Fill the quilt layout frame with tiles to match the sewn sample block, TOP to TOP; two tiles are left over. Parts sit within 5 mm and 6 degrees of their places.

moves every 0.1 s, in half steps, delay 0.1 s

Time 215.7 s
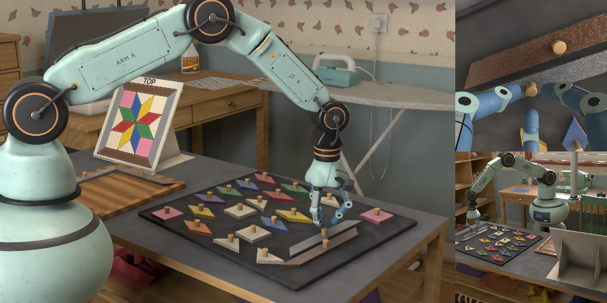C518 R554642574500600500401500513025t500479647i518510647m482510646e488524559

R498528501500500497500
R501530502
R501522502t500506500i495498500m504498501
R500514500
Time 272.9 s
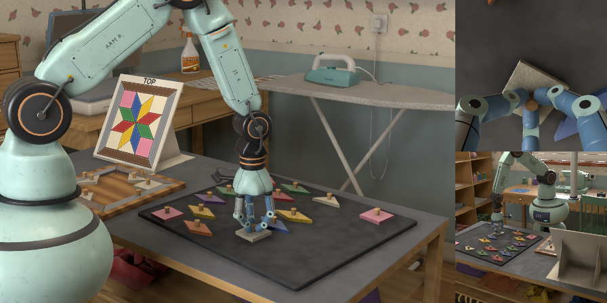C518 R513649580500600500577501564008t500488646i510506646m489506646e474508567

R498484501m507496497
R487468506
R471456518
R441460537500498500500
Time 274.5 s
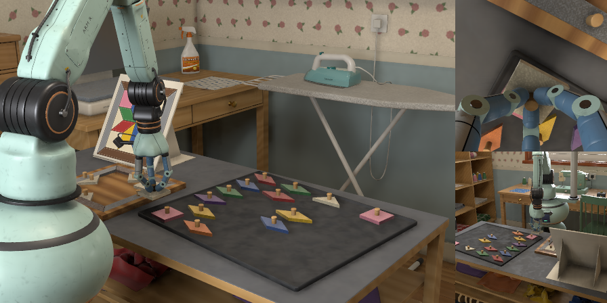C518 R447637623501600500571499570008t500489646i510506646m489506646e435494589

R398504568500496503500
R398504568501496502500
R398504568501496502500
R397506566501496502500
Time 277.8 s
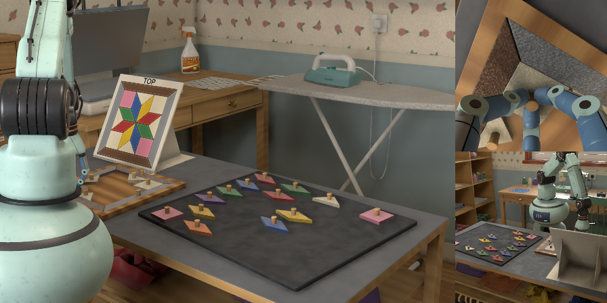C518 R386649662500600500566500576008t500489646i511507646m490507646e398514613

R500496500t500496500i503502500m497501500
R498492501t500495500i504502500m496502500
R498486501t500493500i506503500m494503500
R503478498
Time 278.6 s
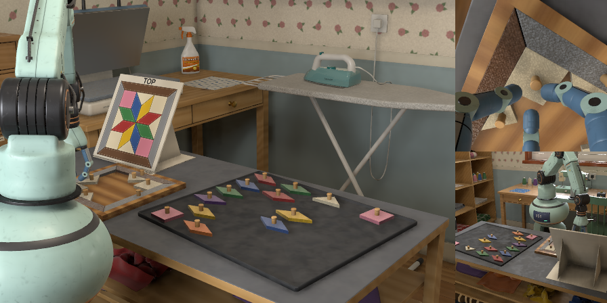C518 R389641659500600501566499575024t500480646i518510646m482510646e401508609

R603488431499506498500
R603492431499506498500
R604496429499508498500
R604500429499508498500
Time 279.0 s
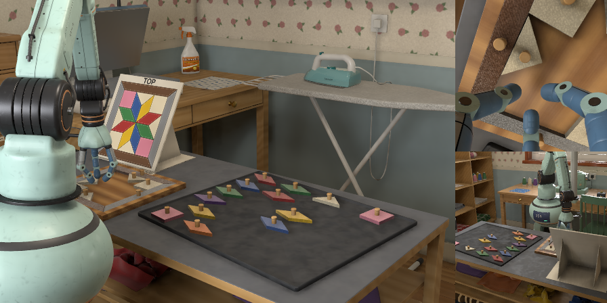C518 R414638643500600500570500572025t500480647i518510646m482510646e417498600

R603502431499506498500
R603504431499506498500
R603510431499506498500
R602512432499506498500
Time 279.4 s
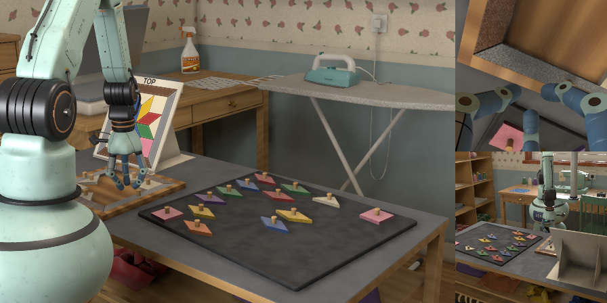C518 R434639629500600500573500569025t500480647i518510646m482510646e427496595

R592512439499506498500
R577510450499506498500
R557510462
R537506476499502498500
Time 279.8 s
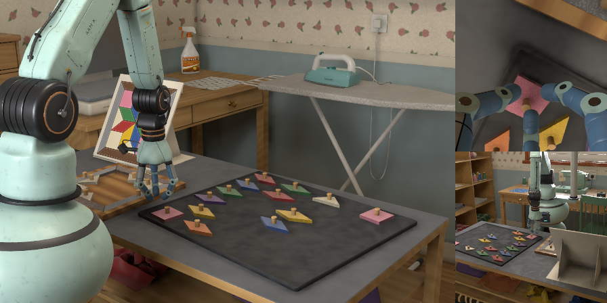C518 R454641616500600500576500565025t500480647i518510646m482510646e440496589

R519502489
hold
hold
hold
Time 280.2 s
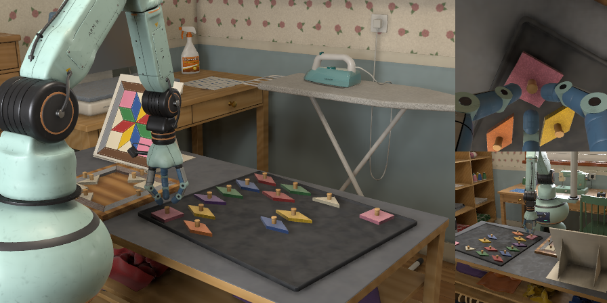C518 R459642613500600500576500565025t500480647i518510646m482510646e443497588

R500516500
R498530501
R498530501
R500522500t500506500i496498500m504498500
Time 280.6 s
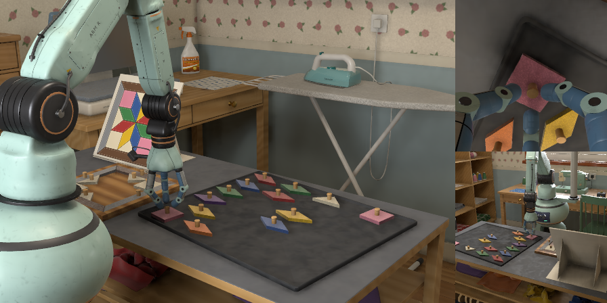C518 R459646613500600499576500564025t500480647i518510646m482510646e445500591

R499516498
R500510500t500506500i496498500m504498500
R500504500t500504500i496497500m504498500
Ri496498500m504498500
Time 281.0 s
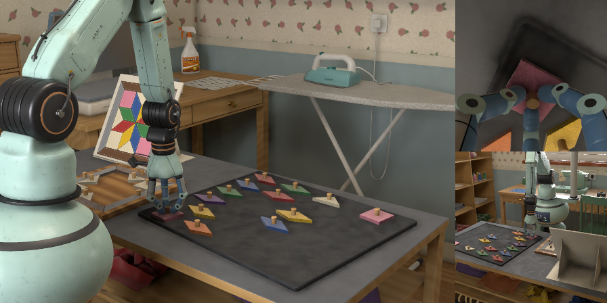C518 R459649613500600499576500564016t500485647i514508647m485509646e446502592

Rt500502499i498499499m502499499
Rt500506497i494497497m506496497
Rt500508496i492495495m508495495
Rt500506497m507496496
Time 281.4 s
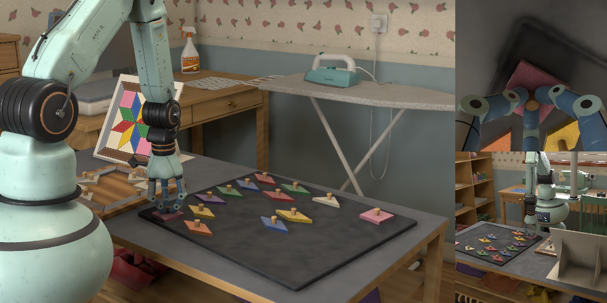C518 R459649613500600499576500564010t500488646i511507646m488507646e446502592

hold
R500494500i493496497
R498484501
R493468510
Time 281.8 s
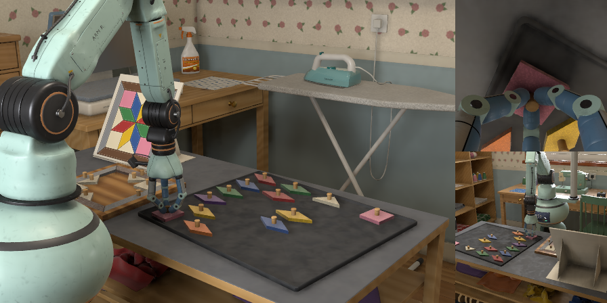C518 R459649613500600499576500564008t500489646i511506646m489507645e446502592

R484456526501498502500
R468460555501496502500
R450470582500496500500
R442482595500494500500
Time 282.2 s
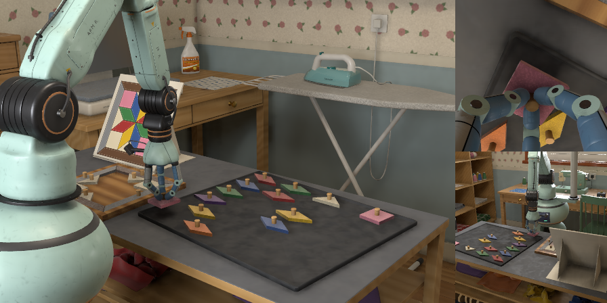C518 R455641619500600500575500566008t500489646i511506646m489507645e440497590

R440490599501494502500
R440494599501494502500
R440496599501494502500
R440498599501494502500
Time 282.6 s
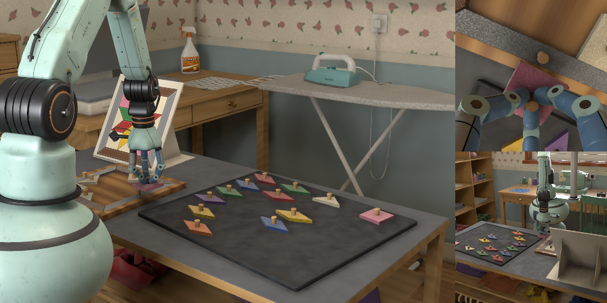C518 R442637640500600500573500569008t500489646i511506646m489507645e430499597

R440500599503494500500
R440502599503494500500
R442504598501494502500
R440506599501494502500
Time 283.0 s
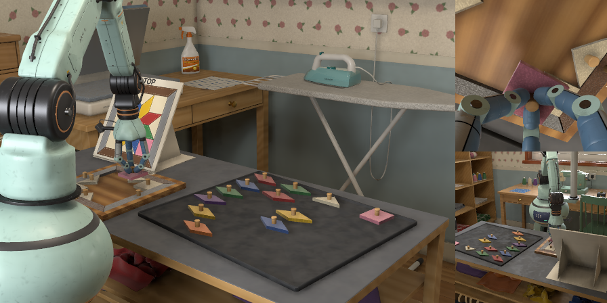C518 R427637665500600500569500572008t500489646i511506646m489507645e420510609

R444508597503494500500
R448508586
R457508570502496499500
R468506552
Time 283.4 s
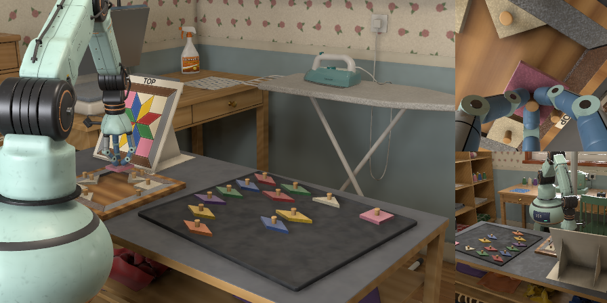C518 R415639684500600500567500575008t500489646i511506646m489507645e413522617

R481504536501498502500
R491502519
hold
hold
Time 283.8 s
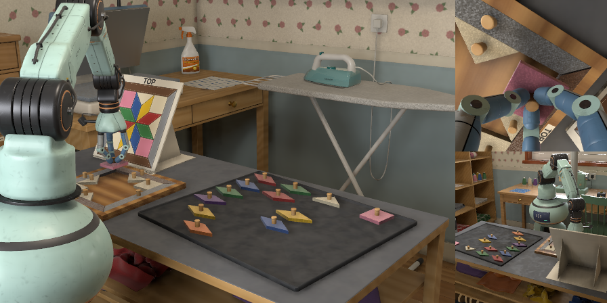C518 R411640691500600500565500576008t500489646i511506646m489507645e411526619

hold
R501500494
R500504490500502500500
R499514491
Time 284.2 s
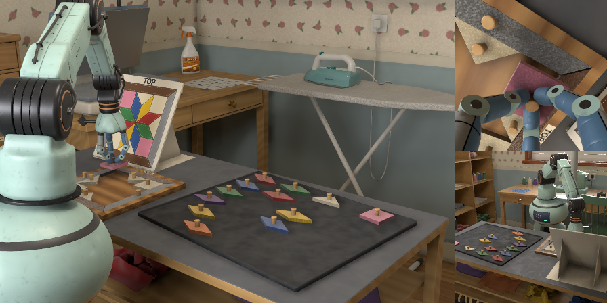C518 R411640690500600501566500576008t500489646i511506646m489507645e412526619

R500524497
R500526500t500505498i492497496m506497497
R500522500
R500518500
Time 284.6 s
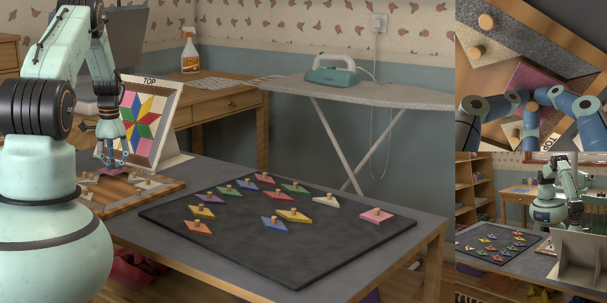C518 R411645689500600500566500575008t500489646i510506646m489507645e412528620

R500516500
R500512503
R501510504
R501506504
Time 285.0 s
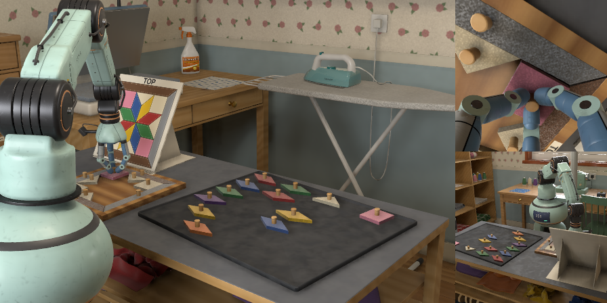C518 R411648690500600500566500575008t500490646i510507646m489507645e412530621

R500502503
R500500503
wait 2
Rt500504498i495497497m505498498
R500498500t500501499i498499499m502499499
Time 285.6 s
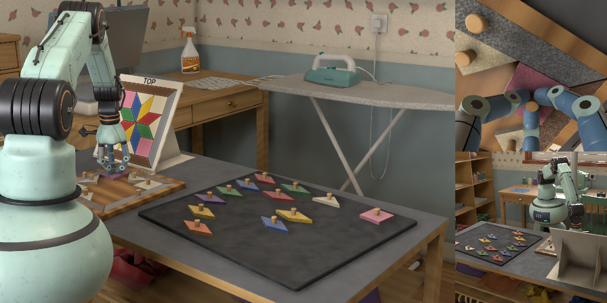C518 R411649690500600500566500575008t500489646i510506646m489507646e411532621

R500496500t500499500i501501500m499501500
R500494500t500497500i503502500m497502500
R500486500t500495500i504503500m496502500
R503478500t500491500i506503500m494503500
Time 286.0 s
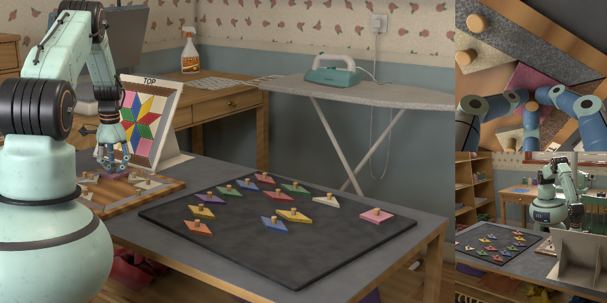C518 R411648690500600500566500575011t500488646i512507646m487508646e412531621

R520470498
R544464493t500496501m498501501
R581470489502500499500
R609484484
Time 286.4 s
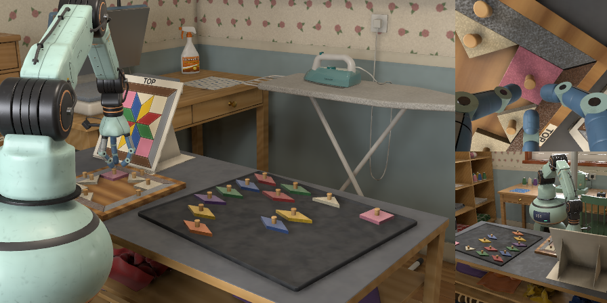C518 R418641689500600501566500575025t500479647i517510646m482511646e417525618

R623492483503498498500
R623494483502498496500
R625494482502498496500
R625496482502498496500
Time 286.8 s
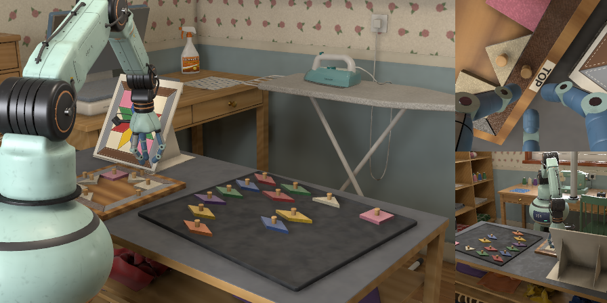C518 R445639686501600503565497576025t500480647i518510646m483510647e430524615

R625498482502498496500
R623500483502498496500
R623502483
R623506483502498496500
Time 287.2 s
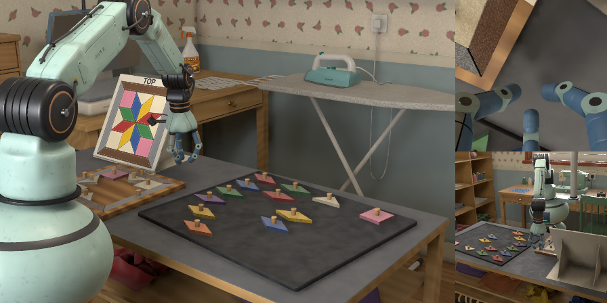C518 R472638682503600504564495577025t500480647i518510646m483510647e444528612

R623508483
R623510483502500496500
R626510484504500495500
R622512485504498495500
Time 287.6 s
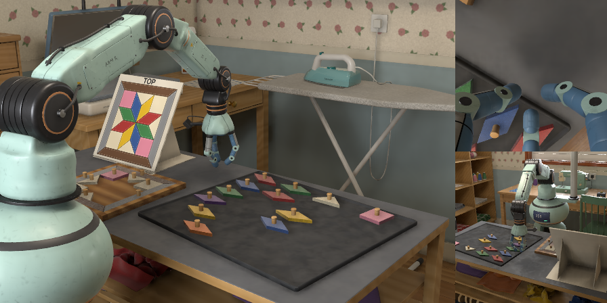C518 R500640678505600506563493577025t500480647i518510646m483510647e457539609

R607512485
R591510487503498498500
R567508491
R544506496
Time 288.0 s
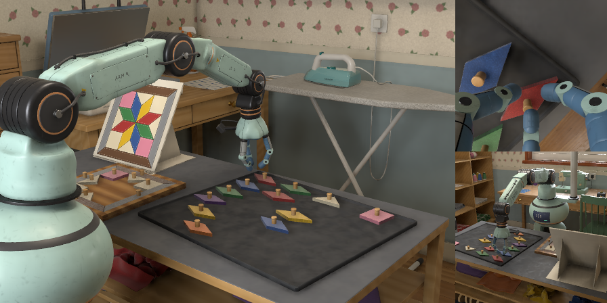C518 R520642675506600508562491578025t500480647i518510646m483510647e464551606

R522502499500500497500
hold
hold
hold
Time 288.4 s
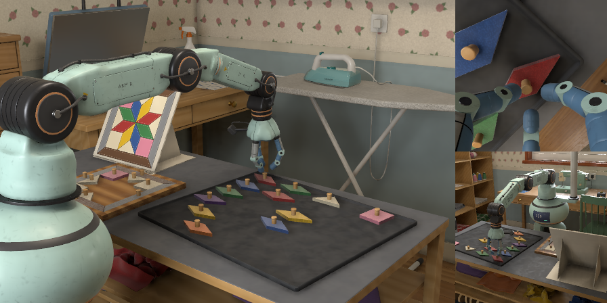C518 R526642674507599508562489578025t500480647i518510646m483510647e467558605

R500512497498500501500
R498524494497500502500
R499528496497500502500
R500522500t500506500i497498501m505497500
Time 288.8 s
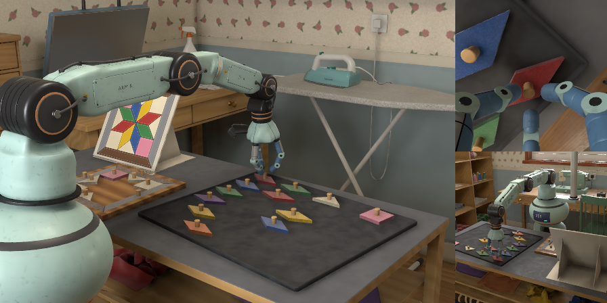C518 R526646674506600507562491578025t500480647i518510646m483510647e467563605

R500516500
R500510500t500506500i496498500m505497500
Rt500504500i495497500m504497500
Rt500503499i496498499m503498499
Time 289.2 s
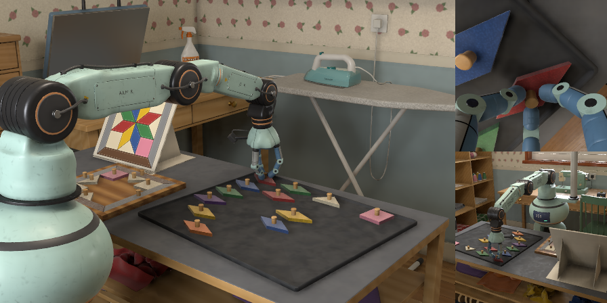C518 R526649673506600506562492578014t500486647i515508647m487508647e467566605

Rt500506497i492496496m507496496
Rt500507497i491495495m509495495
hold
hold
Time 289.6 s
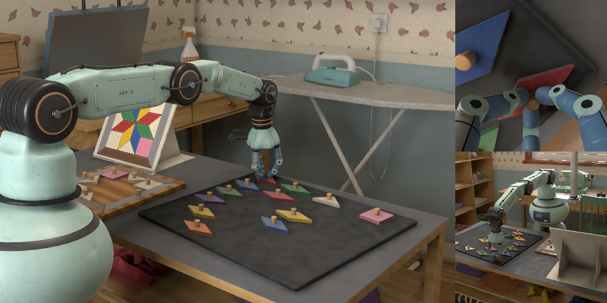C518 R526649673506600506562492578008t500489646i511507646m490506646e467566605

R500494500
R498484501
R487464499500498500500
R466452497500496500500
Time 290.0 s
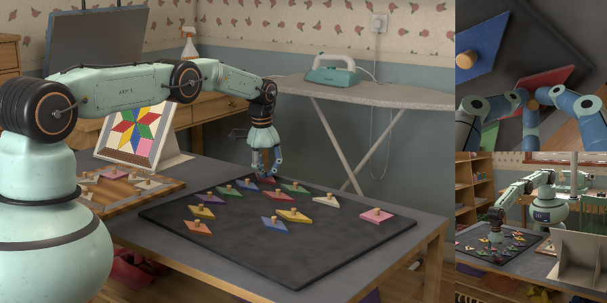C518 R526647674506600506562492578008t500489646i511507646m490506646e467564605

R429454497498490501500
R395466494497484502500
R378478494496480501500
R374490492496480501500
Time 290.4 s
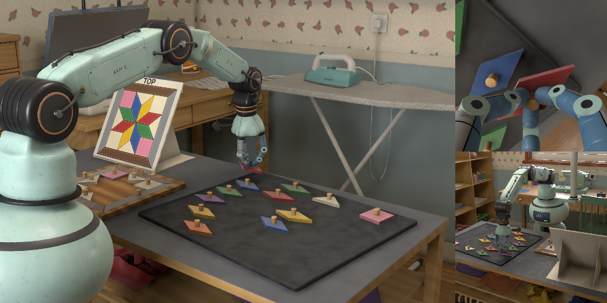C518 R508638673505600506554492584008t500489646i511507646m490506646e457533606

R374496492497480502500
R377496492497480502500
R375496493497480502500
R375498493497482502500
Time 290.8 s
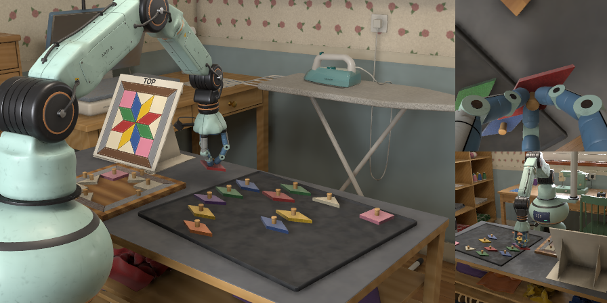C518 R484637672504600505542494590008t500489646i511507646m490506646e448522607

R376500495497482502500
R378502494497480502500
R378502494497480502500
R375504493497480502500
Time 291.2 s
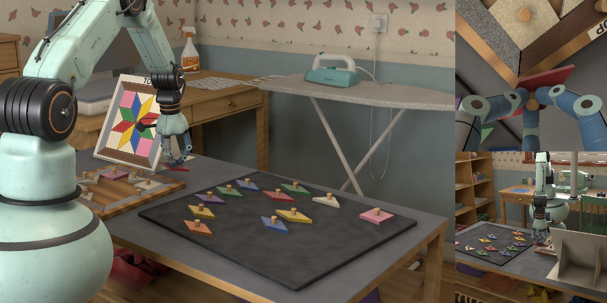C518 R453637670503600503527496596008t500489646i511507646m490506646e431513608

R376506495497480502500
R376506495497480502500
R376506495498480504500
R381508494498482504500
